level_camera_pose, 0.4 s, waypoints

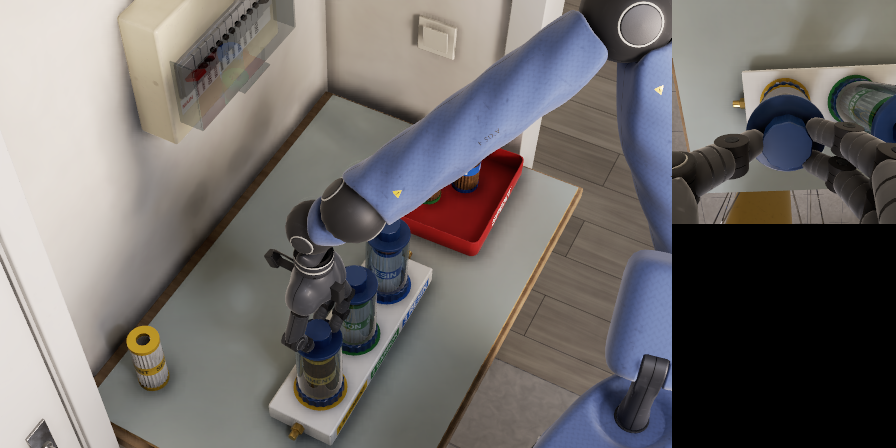R -50 1389 920, -1 100 1, 57 0 82, 32, tips 0 -27 176, 15 28 178, -15 27 178. Camera 2472, -1 77 63, 100 1 0
R487847480499600501557500582032t500500500i500500500m500500500

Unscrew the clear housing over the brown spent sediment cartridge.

R488847480500600500480500598018t500526490i500479493m500482494
